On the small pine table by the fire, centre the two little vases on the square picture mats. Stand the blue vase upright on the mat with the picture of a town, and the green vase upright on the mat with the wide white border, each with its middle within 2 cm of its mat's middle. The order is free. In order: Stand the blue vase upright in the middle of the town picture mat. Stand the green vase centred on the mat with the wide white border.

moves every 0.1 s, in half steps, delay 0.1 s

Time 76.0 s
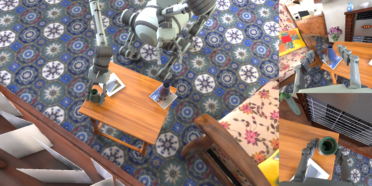C564 R468764372481585450407501536052e463696484 L551736407510524404401500489081e564655417

R546484568
R548494569e461492534
R546502568e468494530
R543506563
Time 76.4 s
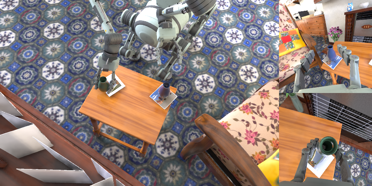C564 R477762387481584450407501536052e453694492 L551736407510524404401500489081e564655417

R534512549
R521516532
R511510515
hold
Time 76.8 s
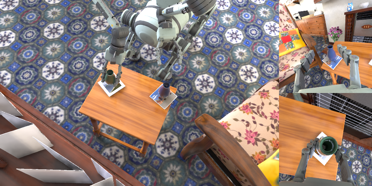C564 R483764396481585450407501536052e449695497 L551736407510524404401500489081e564655417

hold
hold
R500508500
R500516500
R500520502
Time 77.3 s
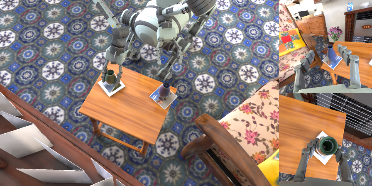C564 R483765396481585450407501536052e449696497 L551736407510524404401500489081e564655417

R500516500500500500528
hold
hold
hold
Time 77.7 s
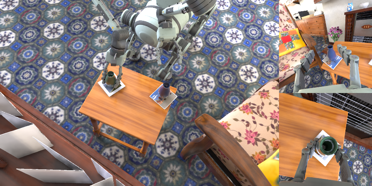C564 R483768396482585450407501536054e450697497 L551736407510524404401500489081e564654417

hold
hold
hold
hold
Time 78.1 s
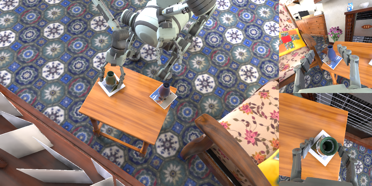C564 R483768396482585450407501536081e450697497 L551736407510524404401500489081e564655417

R504480511
R509458525e483474510
R514436536e476464517
R519426543e475462519
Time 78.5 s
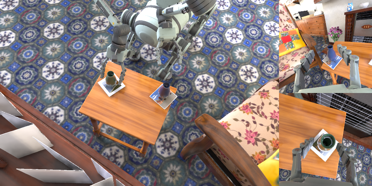C564 R485762400481585450407501536081e448695498 L551736407510524404401500489081e564654417

R520420548e475462521
R518418547e480458516
R517424543
R514434536
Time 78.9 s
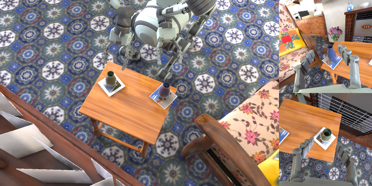C564 R489745410481584450407501536081e442687502 L551736407510524404401500489081e564655417

R512452527
R508468518
R504482509
hold
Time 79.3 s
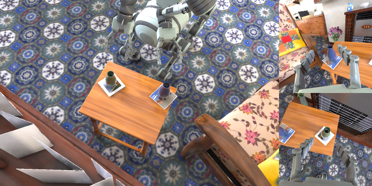C564 R491735416482585450407501536081e440681505 L551736407510524404401500489081e564655417

hold
hold
hold
hold
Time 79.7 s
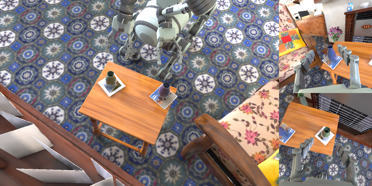C564 R491735416482585450407501536081e440681505 L551736407510524404401500489081e564655417

hold
hold
hold
hold
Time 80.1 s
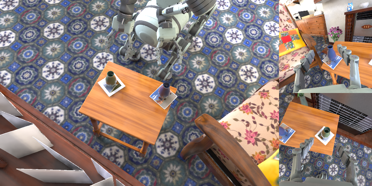C564 R491735416482585450407501536081e440681505 L551736407510524404401500489081e564655417

done
